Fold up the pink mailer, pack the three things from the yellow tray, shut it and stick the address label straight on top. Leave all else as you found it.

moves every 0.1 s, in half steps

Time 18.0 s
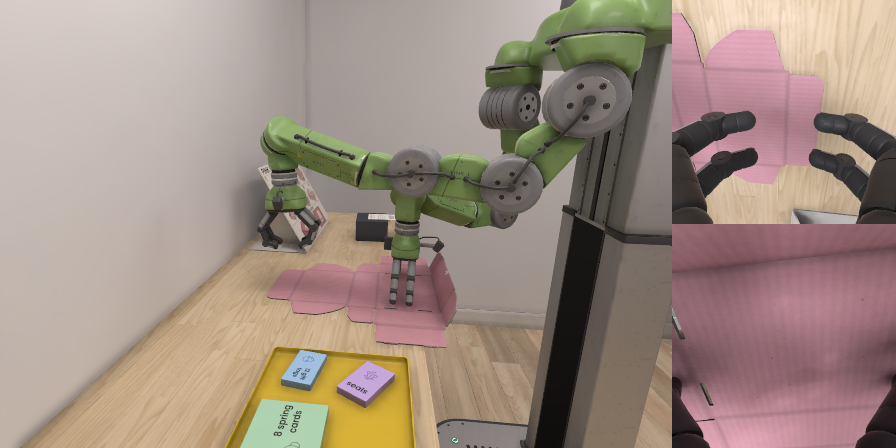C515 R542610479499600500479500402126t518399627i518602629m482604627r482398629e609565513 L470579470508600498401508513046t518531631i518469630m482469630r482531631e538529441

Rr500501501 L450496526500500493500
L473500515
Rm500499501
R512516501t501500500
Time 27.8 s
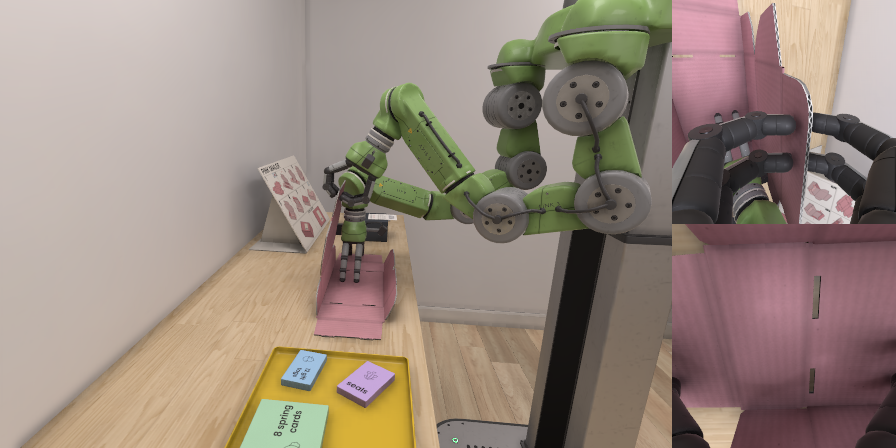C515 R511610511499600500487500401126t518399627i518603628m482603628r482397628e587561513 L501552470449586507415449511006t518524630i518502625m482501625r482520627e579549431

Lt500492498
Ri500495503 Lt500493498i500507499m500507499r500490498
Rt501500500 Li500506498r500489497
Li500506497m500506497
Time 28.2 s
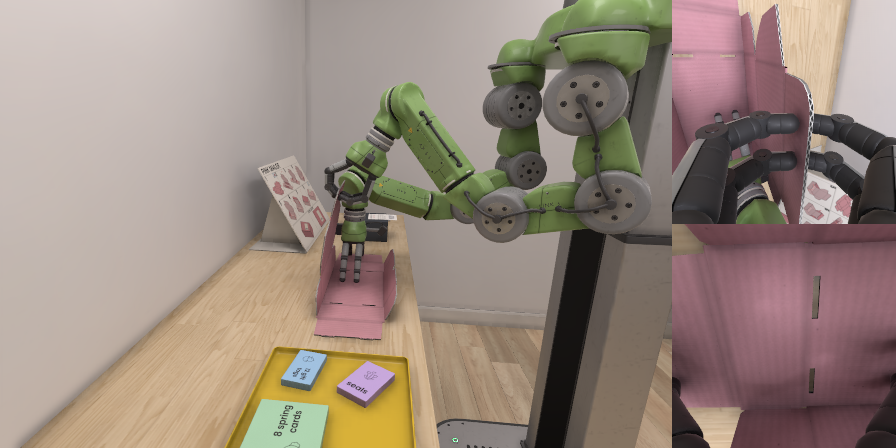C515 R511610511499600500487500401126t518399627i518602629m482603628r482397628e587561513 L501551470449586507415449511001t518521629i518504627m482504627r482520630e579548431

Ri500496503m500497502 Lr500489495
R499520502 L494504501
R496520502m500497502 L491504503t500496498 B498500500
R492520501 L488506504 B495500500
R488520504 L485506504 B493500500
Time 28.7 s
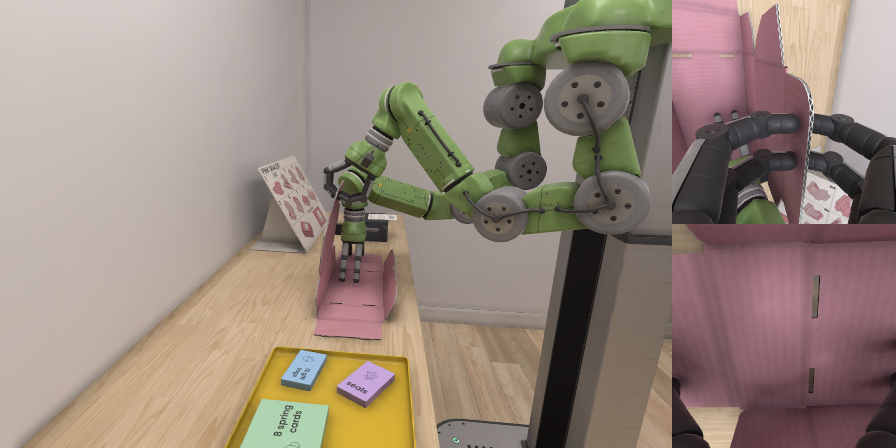C515 R511610511499600500487500401126t519399627i518602628m482602629r482397628e587561513 L500551470449586507415449511001t518521630i518504627m482504627r482521630e579548432

R485520504 L482504505 B491500500
R481520503t500500501 L478504504 B490500500
R478520504 L472504505 B488500500
R475520504t499501501 L471504507 B487500500
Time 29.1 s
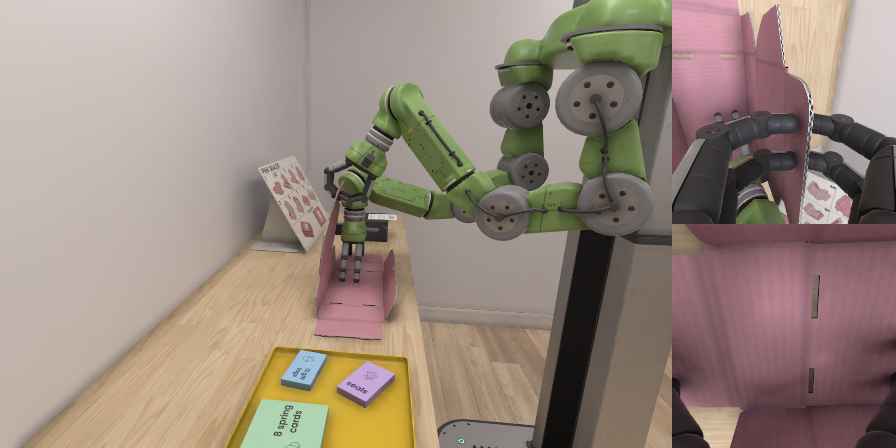C515 R511610511499600500487499401126t519398627i518602629m482602629r482397628e587560513 L501551470449586507415449511001t518521630i518504627m482504627r482520630e580548432

R474520506r500505504 L469504505 B485500500
R472520505 L469504505 B485500500
R471520507 L468504507 B485500500
R472520505m500498501 L468504507 B485500500
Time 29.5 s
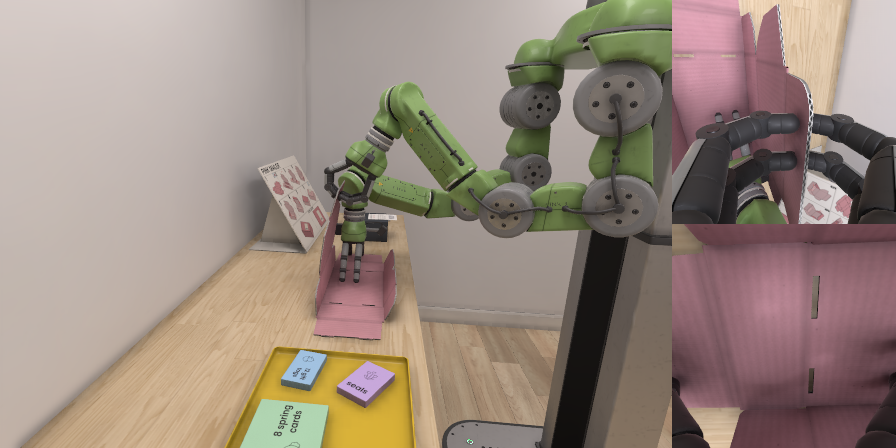C515 R511610511499600500487499401126t518398627i518602629m482602629r482397628e587559512 L501551470449586507415449511001t518521630i518504628m482504627r482520630e582547434

R472520505 L467504506 B485500500
R474520506t500502501m500499501r500506504 L469504505 B485500500
R477520506 L472504505 B486500500
R479520505 L475504504 B487500500
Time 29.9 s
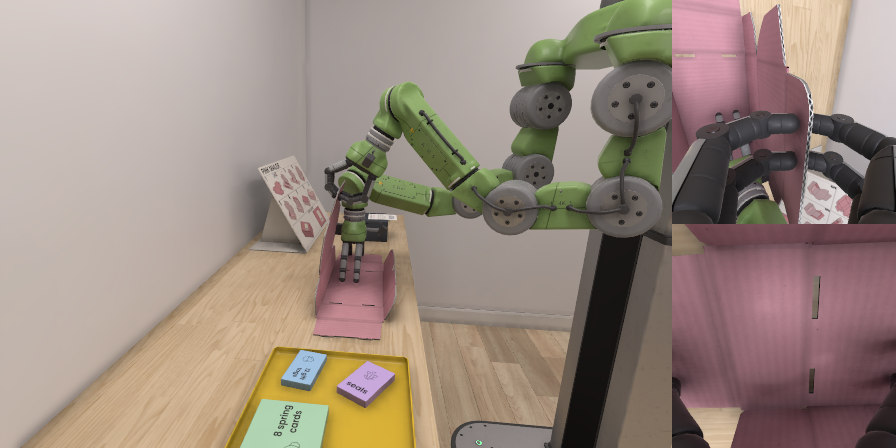C515 R511610511499600500486500401126t518399627i518602629m482602629r482398628e588557512 L501551470450586507415449511001t518521630i518504628m482504627r482520630e584545434

R483520503i500496503r500505504 L477504506 B489500500
R486520502 L481504503 B491501501
R489520502 L483504503i500506495 B493501500
R493520500t501501500r500505504 L487504501 B494500500
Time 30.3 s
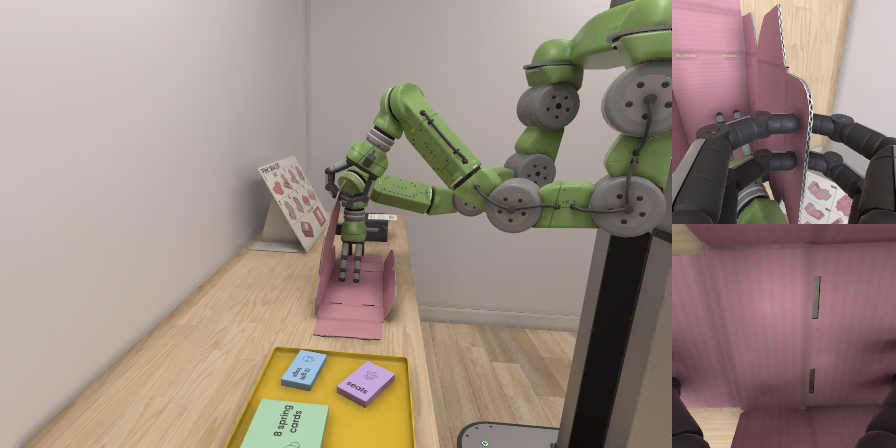C515 R511610511499600500486500401126t518399627i518603628m482603628r482398628e588555511 L501551470449586507415449511001t518521630i518504628m482504627r482520630e585544435

L492504501
B499500500
L497504500
Rt500499500m500497502
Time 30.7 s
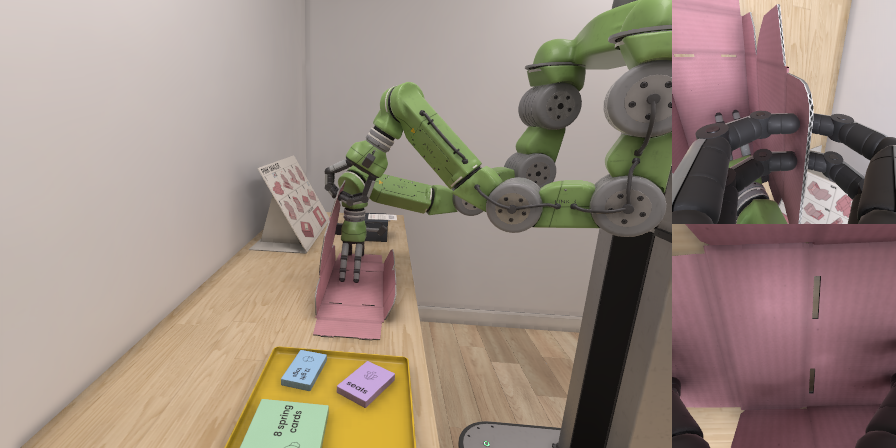C515 R511610511499600500486500401126t519400627i518603628m482603628r482397628e588555511 L501551470449586507415449511001t518521630i518504627m482504627r482520630e585544435

R506520499
hold
hold
R500486500500500500500
R500474500 L500506503498500499500
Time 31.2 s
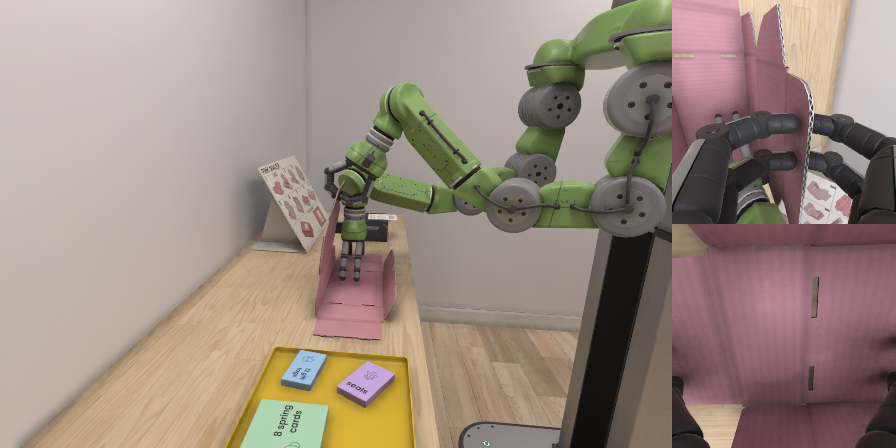C515 R511607511499600500486499401126t519399627i518600631m482600630r482401631e588555511 L501551470449586507415449511001t518521630i518504627m482504627r482521630e585544435

R500472500i500499501m500501500r500503502 L506506502
R506472499500500503500i500502498m500502498r500497498 L514506500500500500500
R516452499501500516500i500503498r500496497 L517508497
R528434498504500529500i500503498m500501499r500496497 L517508497499500502500
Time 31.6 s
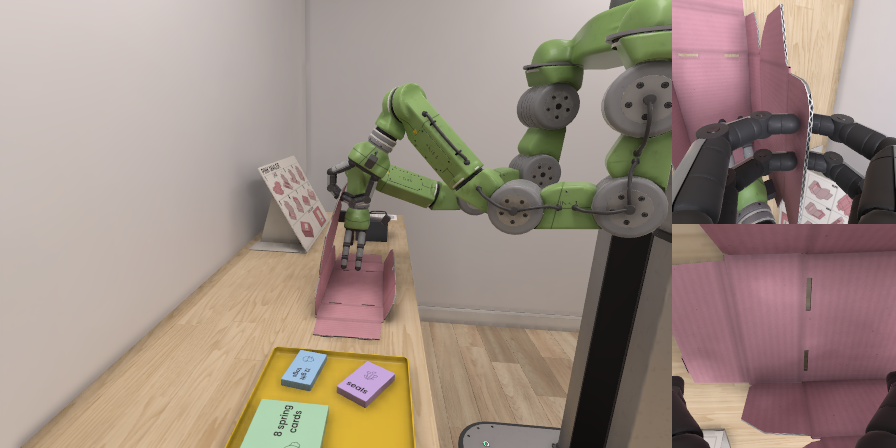C515 R512601511494600500486499401126t519399627i518600630m482600630r482399630e591554511 L502552470449586507415449511000t518521629i518504627m482504627r482520629e587545434

R536428498505500535500 L518508498
R535428505505500535500 L521508498499500502500
R529442535505500528500 L527510497499500504500
R522460569505500518500 L535514495501500506500
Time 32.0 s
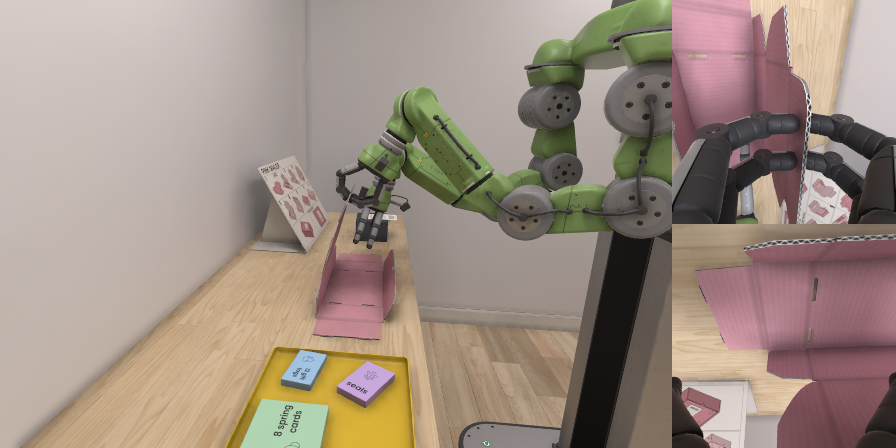C515 R519585517467594504487499401126t519399627i518603629m482602629r482398629e608559511 L508553469447584507416446511000t518520629i518504627m482504627r482520629e591548433

R519474591501500508500 L549520493501500506500t500497499i500506496m500506496r500489496
R517482602501500506500 L565528491500500507500
R515488601 L577538490500500510500
R514488595502500504500 L584546488501500513500
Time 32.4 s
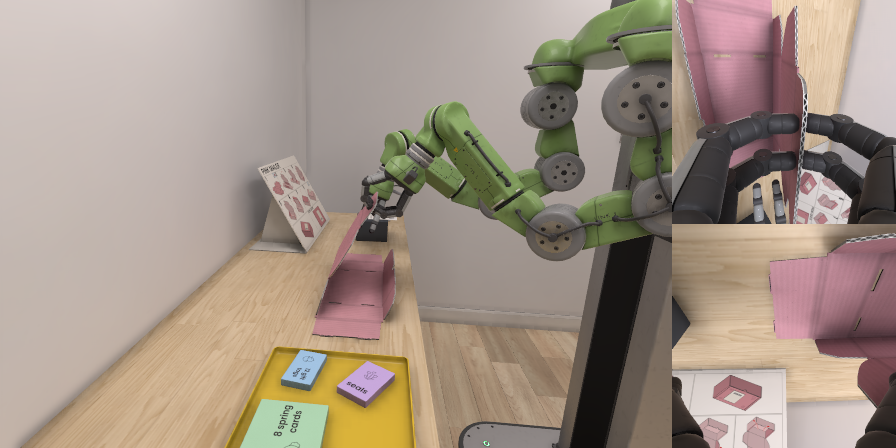C515 R522581539464593503487499401126t519399627i518603629m482602629r482398629e610559517 L522559468441580508420440510000t518520629i518504627m482504627r482519629e604556427

R512488584 L584556488501500513500
R511490568 L581562488501500513500m500507495
R506494536 L577566488501500513500t500498500i500507495
R503498509 L568568489500500510500
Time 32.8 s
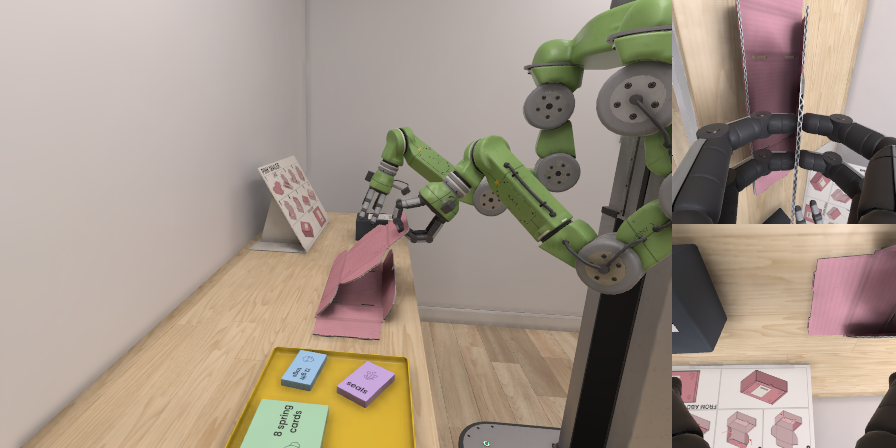C515 R523580551463593504487499401126t519399627i518603629m482602629r482398629e609558522 L537570466434574508426433509000t518520629i518504628m482504627r482519629e622566413

R501500498502500501500 L556564490501500508500r500490496
L545558492500502507500
L533550494499502504500i500507494m500508493
L522536496500500503500i500508493
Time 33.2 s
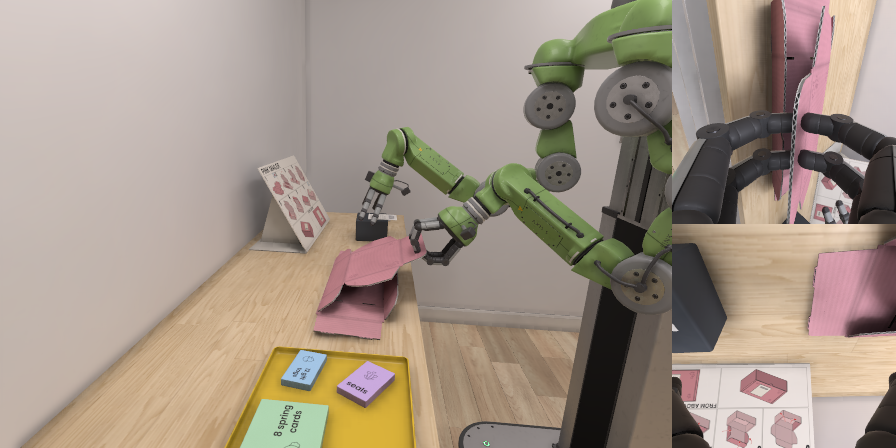C515 R523580551462592504488499401126t519399627i518603629m482602629r482398629e609558522 L547583464429570510431428509001t518520630i518503629m482503628r482520629e631569400

L500500500498500499500
L476460503497500493500m500509492
L457436506498500489500
L445426508498500486500
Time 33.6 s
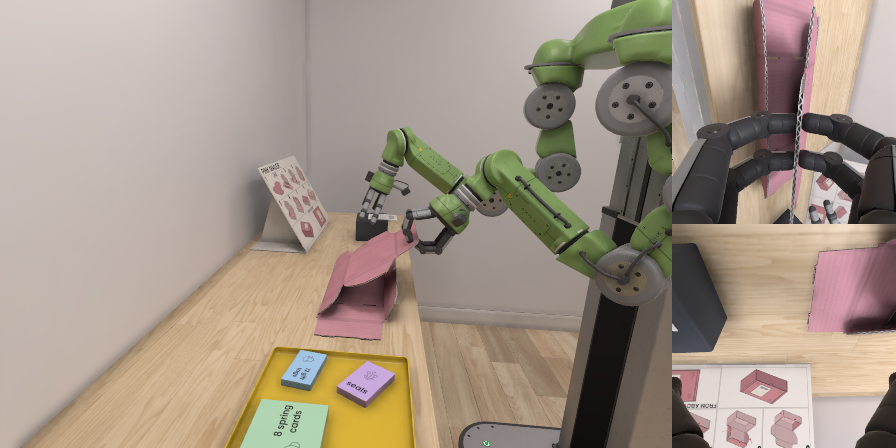C515 R523580551462592504488499401126t519399627i518603629m482602629r482398629e609558521 L541574465432573509428432509000t518520630i518505627m482504627r482520629e627568406

L433424509498500486500r500490497
L423428510498500486500
L414436511498500486500
L410444510498500486500
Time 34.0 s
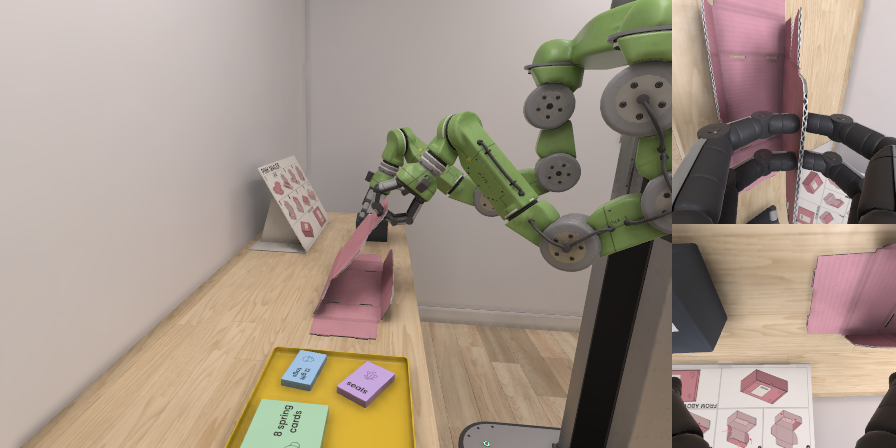C515 R523580551462592504487499401126t519399627i518603629m482602629r482398629e609558521 L523560468441580508420441510000t518520630i518505627m482505627r482520629e609560424

L411452509498500489500
L418464509498500489500
L428474509499500492500i500506495
L442482506499500494500m500507495
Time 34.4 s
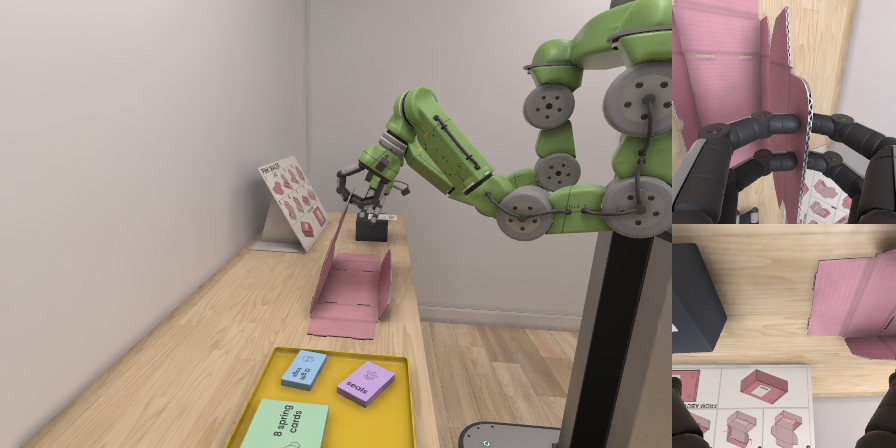C515 R523580551462592504487499401126t519399627i518603629m482602629r482398629e610558521 L506553470449585506415448511000t518521630i518505627m482505627r482520630e591548433

L469492503
L493498500
L503500500502500501500
hold
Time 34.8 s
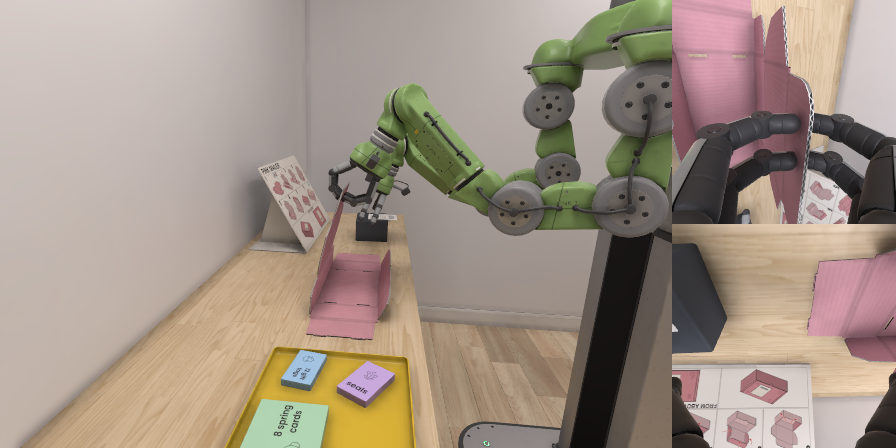C515 R523580551462592504487499401126t519399627i518603629m482602629r482398629e610558521 L503552470449586507415449511000t518521630i518505627m482504627r482520630e587546434

L503500500
hold
L504500498
R501498498 L506500499
hold
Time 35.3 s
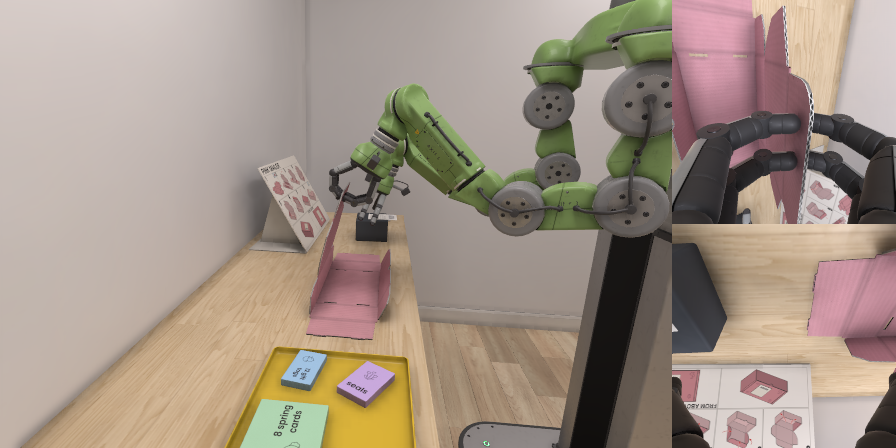C515 R523580551462592504487499401126t519399627i518603629m482602629r482398629e610558521 L503552470449586507415449511000t518521630i518505627m482504627r482520630e587546434

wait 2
Rt500501501i500498501m500499501r500501501
Rt500507507i500492506m500493506r500508506
Rt500517514i500482513m500483513r500518513
Rt500523516i500476515m500476515r500524515
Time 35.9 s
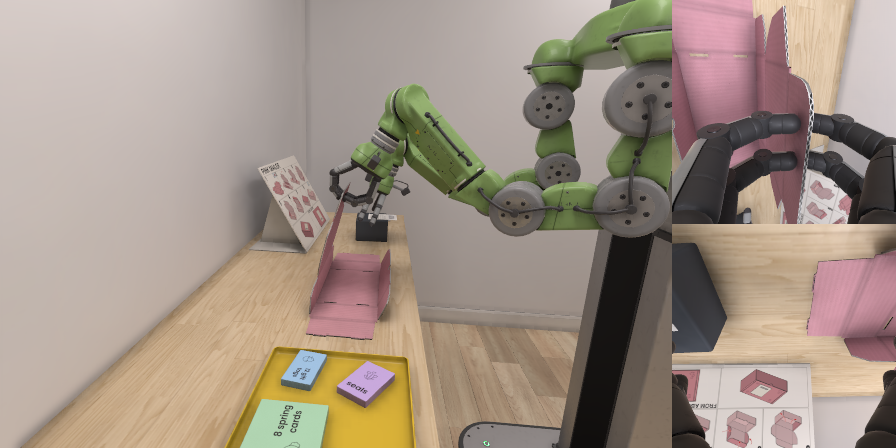C515 R523580551462592504488499401126t519406634i518595634m482596634r482405634e610558521 L504552470449586507415449511000t518521630i518505627m482504627r482520630e587546434

Rt500520512i500479512m500478512r500521512
Rm500486507
Rt500505503i500494503 Lt500496498r500489495
hold
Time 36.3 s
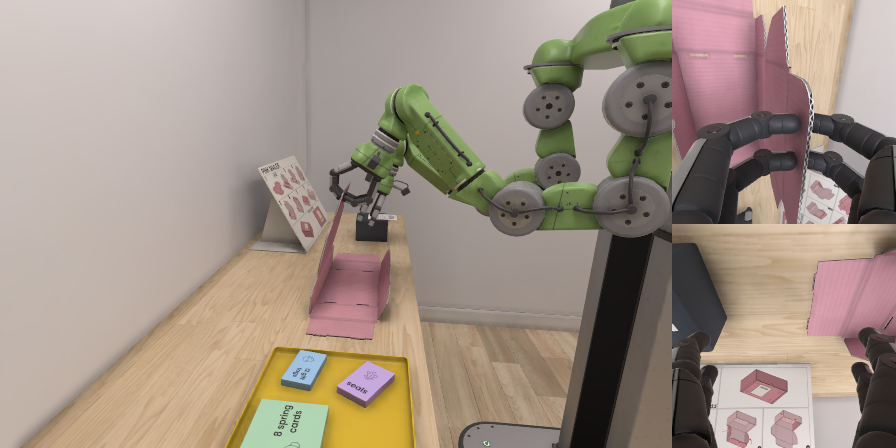C515 R523580551462592504487499401126t519426646i518575646m482575646r482425646e610558521 L504552470449586507415449511000t518521630i518505627m482504627r482520630e587546434

hold
Rt500505500i500493500m500494500r500507500 L498498499t500498500i500503498m500504498r500494498
Rt500511500i500488500m500488500r500512500 L494496501t500500501i500501500m500501500r500499500
Rt500511500i500488500m500488500r500512500 L490492500t500501500i500499500m500499500r500501500
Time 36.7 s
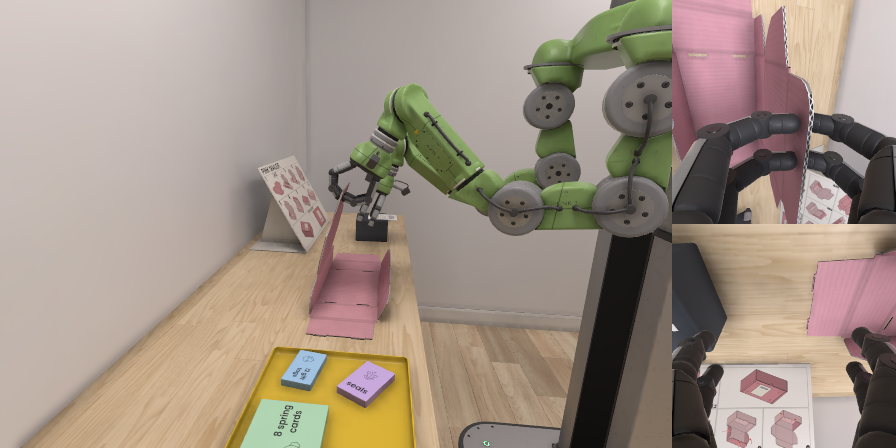C515 R523580551462592504487499401120t519432647i518567647m482568647r482432647e610558521 L503552470449586507415449511001t518522631i518505628m482504627r482521631e587546435

Rt500509500i500489500m500489500r500512500 L490488498t500502499i500498500m500498500r500501500
Rt500506500i500488500m500489500r500512500 L491472492t500502499i500497500m500497500r500502500
R502498497t500505500i500489500m500489500r500511500 L494458484500498500500t500503500i500497500m500497500r500503500
R502498497t500505500i500496500m500496500r500505500 L497458469507492497500t500506501i500486502m500486502r500508500
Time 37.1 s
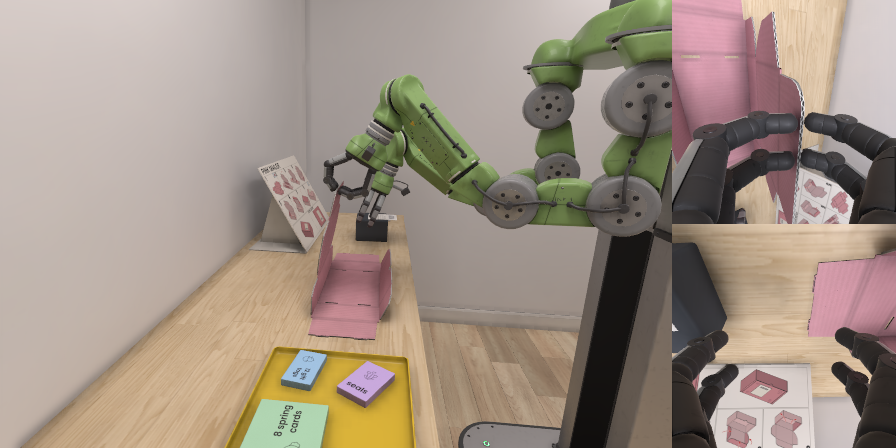C515 R523580551462593504487499401097t519441647i518555647m482555647r482445647e610558521 L501548470449586507415449511005t518524630i518502628m482502627r482523631e584542435

Rt500507499i500497500m500496500r500503500 L501472457515484493500t500509500i500474503m500474503r500513505
Rt500499500i500495500m500496500r500505500 L504490449518478491500t500510504i500473503m500473503r500515510
Rt500508500i500480499m500480499r500520499 L506504446520476489500t500505502i500478502m500479502r500509507
Rt500501500i500499500m500499500r500500501 L507510444521474488500t500501500i500488500m500488500r500502501
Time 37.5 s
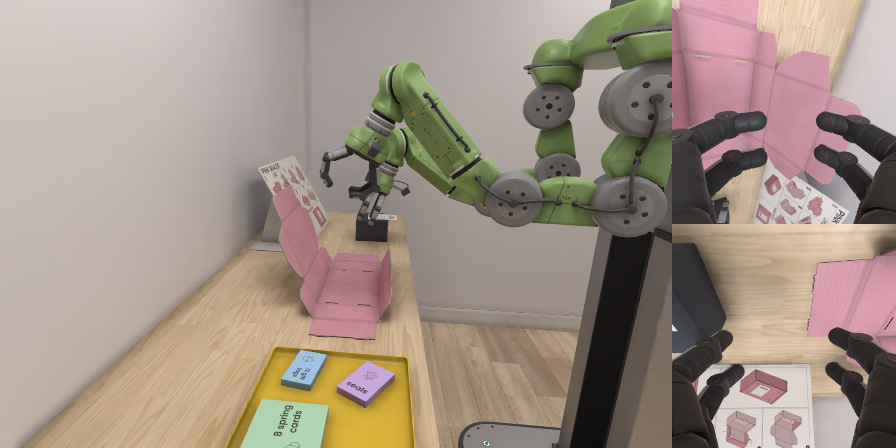C515 R523580551462592504488499401087t519446647i518549647m482549647r482452647e610558521 L501544460453588510412453494039t518534633i518478631m482478630r482537638e583541430

Rt500508500i500496500m500495500r500504500 L509512445522472486500t500497497m500494500r500497496
Rt500500499i500510500m500509500r500490500 L508512447524472487500r500496494
R501498496e497502500 L508512447524474487500t500498499i500499500r500496494e507502466
R497498476500502500500t500498500 L509512445521474488500i500499500r500496495e511498466
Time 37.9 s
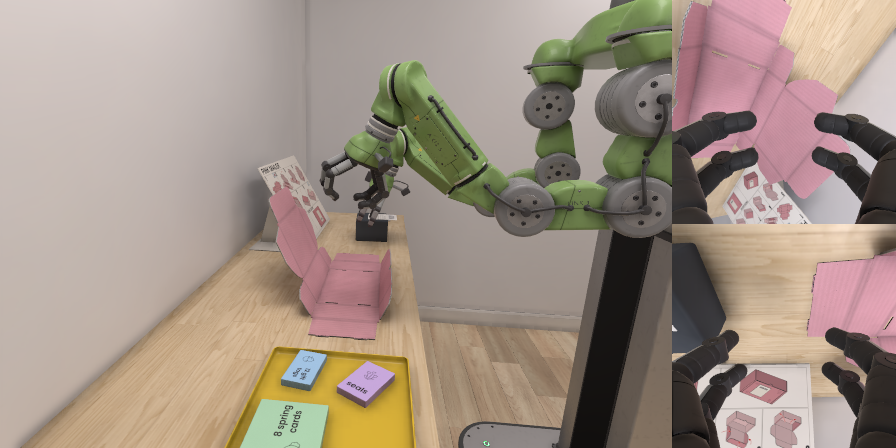C515 R523580551462592504487499401078t519452647i518546647m482546647r482454647e609558521 L503546449459590517412465468046t518532631i518470631m482470631r482534634e584542423

R493500454 L511514446519472487500e509504470
R487500435500500497500 L518524454515470489500e516514480
R483500423m500501500e493492478 L526534462508468491500e531516487
R480500410500500497500e492494477 L534544472500466490500
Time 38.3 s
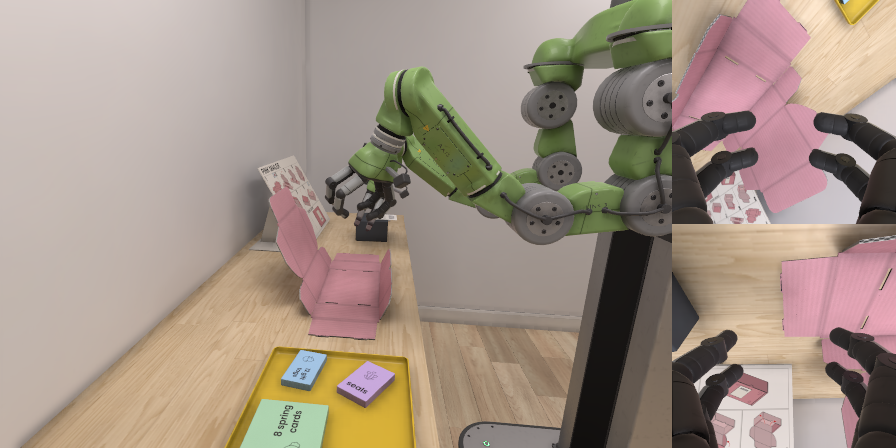C515 R520580537464593504487499401084t519450647i518550647m482549647r482450647e609558517 L506552437462591519421479443046t518531631i518469631m482469631r482531630e588545417

R480502403e485498473 L540552481495464489500
R478504402498502496500e481496475 L542556485494464491500
R479512407497502493500 L540554484494464491500
R480538423495500482500 L539554483495464489500
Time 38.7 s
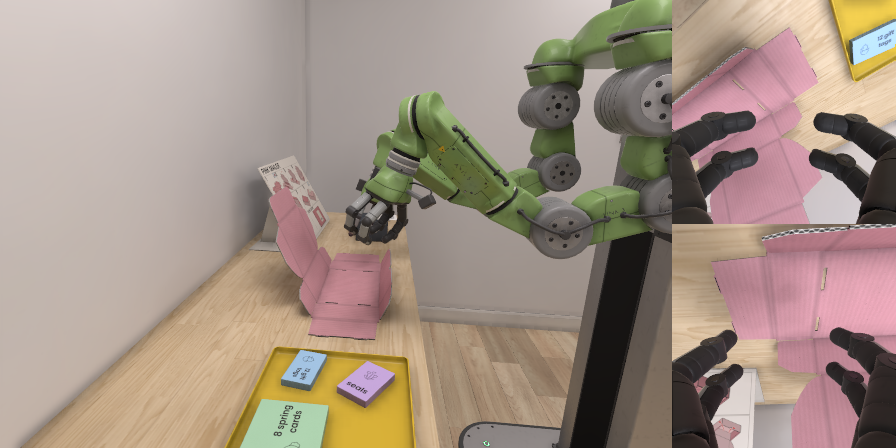C515 R516581518466594505485500401084t519450647i518550647m482550647r482450647e605557512 L514563434465593508436482426046t518531631i518469631m482469631r482531630e597551418

R483564444495498469500 L539556483495466489500
R484572460494498467500 L539556483494466491500
R487570466493500471500 L539556483494464491500
R493562475496500478500 L539554483494464491500
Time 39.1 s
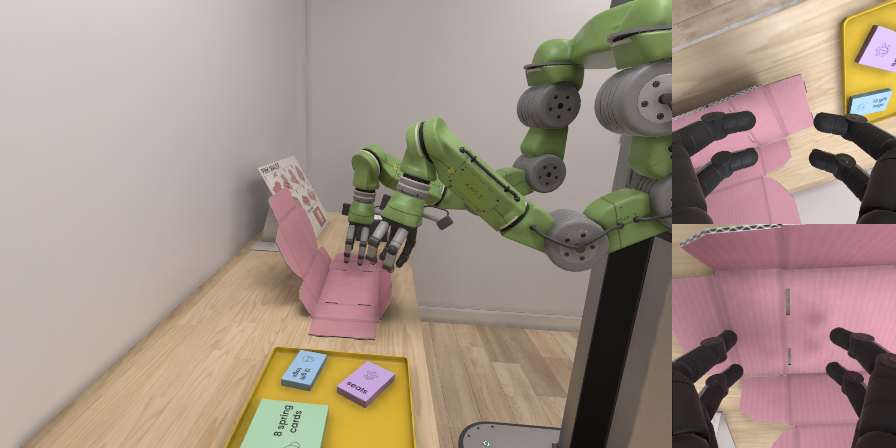C515 R512595506488599501486500401084t519450647i518550647m482550647r482450647e593554509 L522575429471596495457482412046t518531631i518469631m482469631r482531630e605557417

R496554488496500485500 L539550486494466491500
R499542494497500491500 L536546486494468491500
R501530498 L532542486496472492500
R504526501 L525536488497478493500
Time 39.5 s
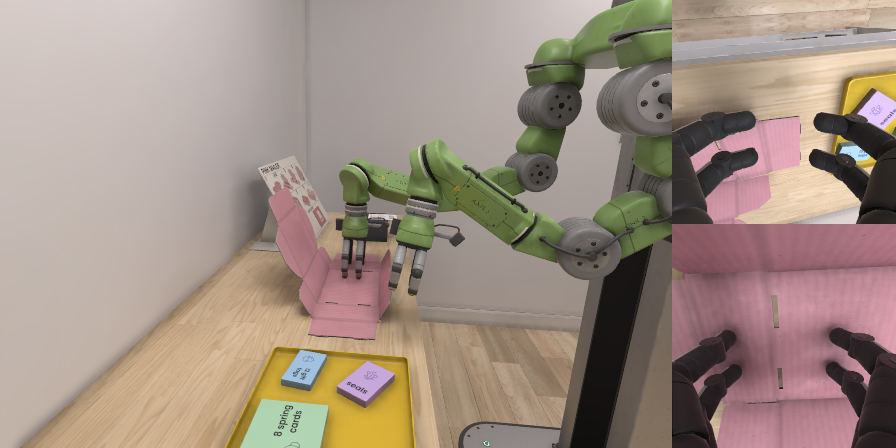C515 R511604503498600500485499401084t519449647i518549646m482549647r482449646e588554508 L532587425480597484481481404046t518531631i518469631m482469631r482531630e610560416

L515530493497484493500
R503526502500500497500 L505516496498490496500
Rt500502500m500501500r500502501 L500504500
Ri500502501
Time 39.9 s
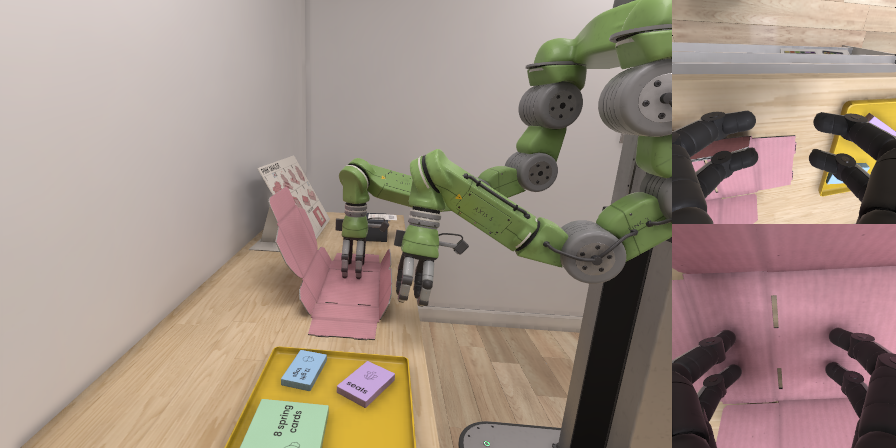C515 R511604503498600500485499401084t519449647i518549646m482549646r482449646e588554508 L534591424484597482489480403046t518531631i518469631m482469631r482531630e611561416

hold
Rt499503500m500502500
hold
Rr500503501 L494500501
Ri500503501 L492500501
Ri500503502r500503502
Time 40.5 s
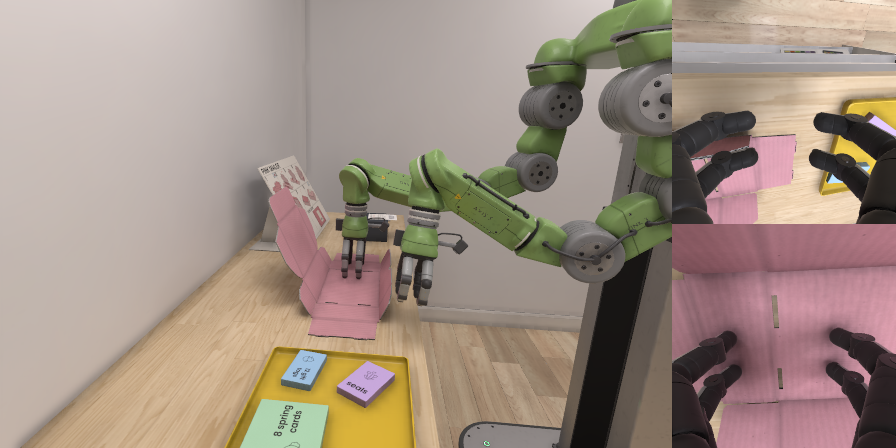C515 R511604504498600500485499401083t518450646i518549646m482550646r482449646e588554508 L534591424484597482489480403046t518531631i518469631m482469631r482531630e610561416

R504526501
Rt500502500
Rt501501500m500500501
Rt501499500m500499500 L499508502
Ri500504501r500504501 L506528502
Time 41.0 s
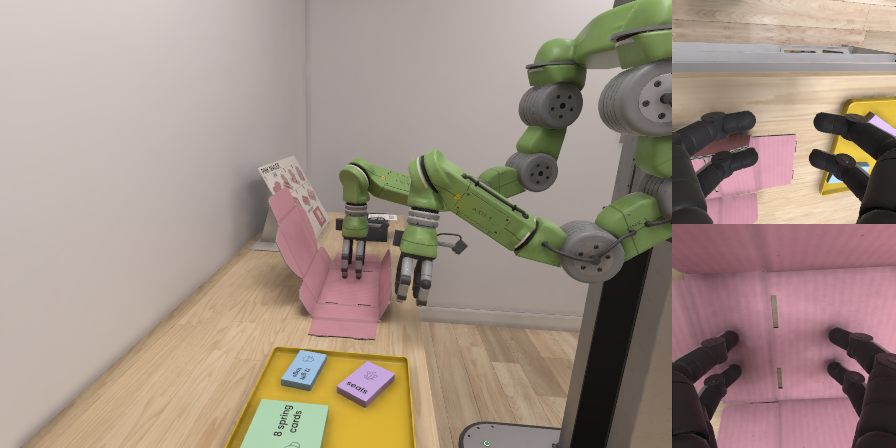C515 R511604503498600499485499401081t518452646i518549647m482551647r482449646e588554508 L534591424484597482489480403046t518531631i518469631m482469631r482531630e611562416

Ri500505501r500504502 L500542503501498498500
Rr500505502 L474538506508498499500
L450528509518500498500
Ri500505501 L444520510524504497500
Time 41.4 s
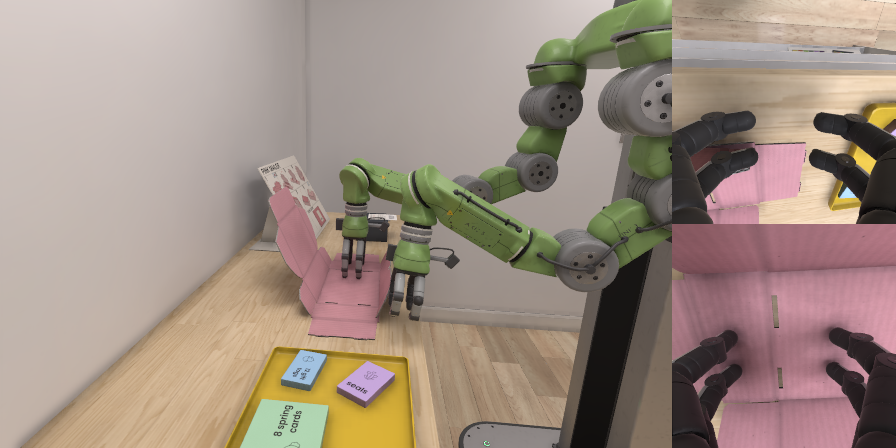C515 R511604503498600500485499401082t519451646i518549647m482550647r482449647e588554508 L529599425486598489489487401046t518531631i518469631m482469631r482531630e607566416

L446514511526504498500
Rr500505501 L453512511526504498500
Ri500506501 L459510513526504498500
L460510519527502499500
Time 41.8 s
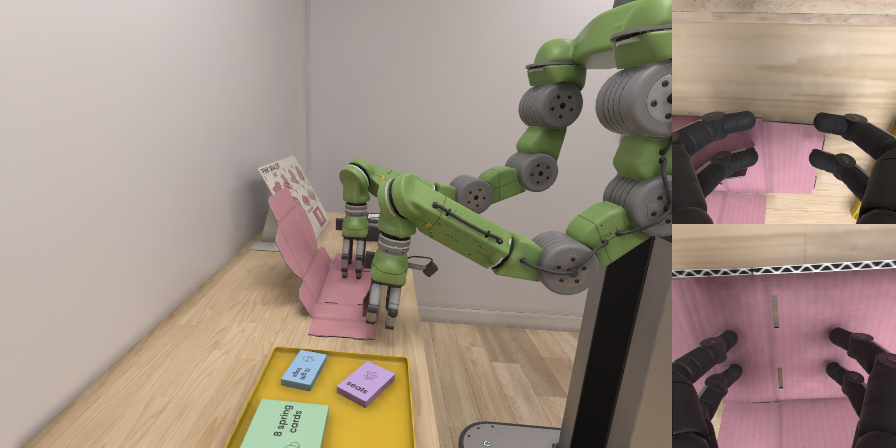C515 R511604503498600500485499401082t519451646i518549647m482550647r482449647e588554508 L520602428487599506486504401046t518531631i518469631m482469631r482531630e598567416

L460510526526502498500
L462510537522502500500m500499500
L466508549517502500500
L477504562
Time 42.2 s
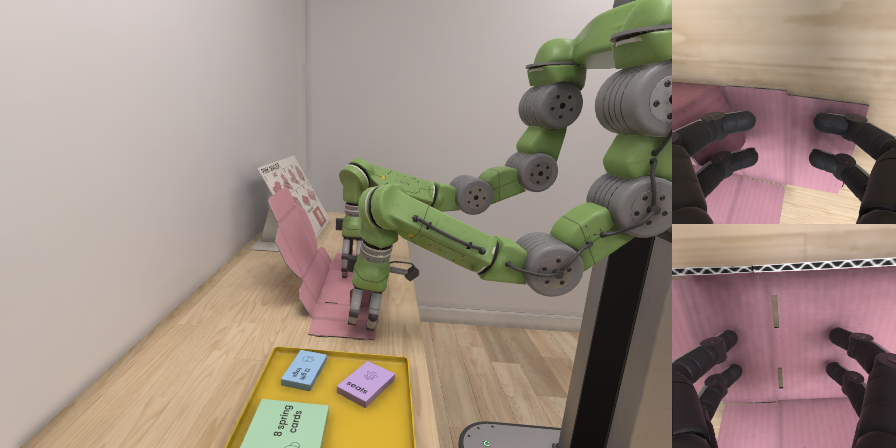C515 R511604504498600499485499401082t519451646i518549647m482550647r482449647e588554508 L511604437488596525484523404046t518531631i518469631m482469631r482531630e591567415

L488502562
Ri500507500r500506501 L499502553
L502500533
L493498493
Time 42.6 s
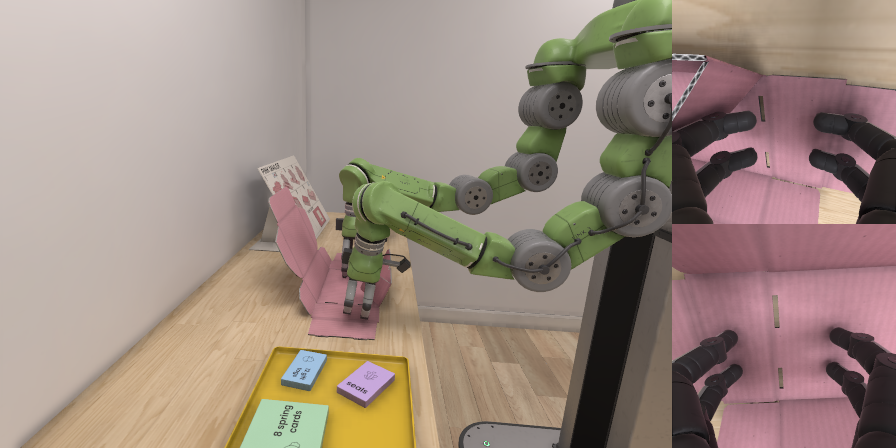C515 R511604504498600499485499401083t519451646i518550647m482550647r482450646e588554508 L510604447488596525484524404045t518531631i518470630m482469631r482531630e590567419

L481496457i500499500
L467492438
L452488435501500498500
L433484442500500497500
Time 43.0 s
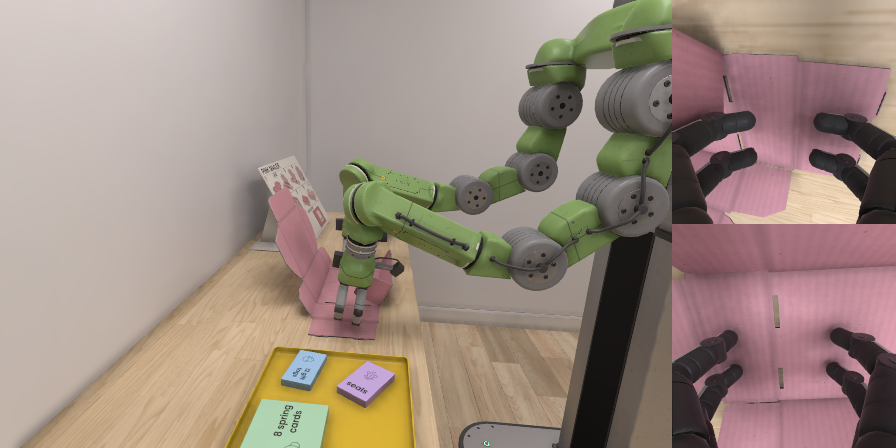C515 R511604504498600500485499401083t519451646i518550646m482550647r482450646e588554508 L504602436489596526484524404046t518531631i518469630m482469631r482531630e584564415

L418486450497500498500
L409488463495500497500
L406490478494500498500
L408498492490498500500
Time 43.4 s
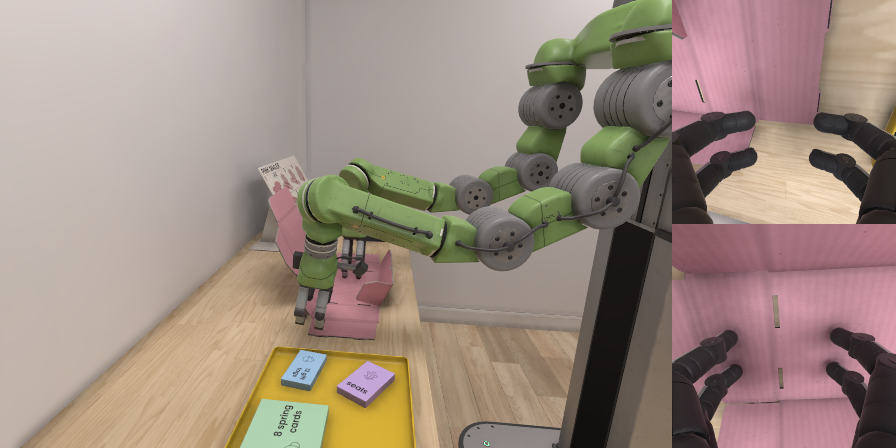C515 R511604504498600500485499401083t519451646i518550646m482550647r482450646e588554508 L485599427492597524484522404046t518531631i518469630m482469631r482531630e566553413

L418506502487498501500
L431508508487498501500
Ri500507501 L452510513492498501500
L487520522
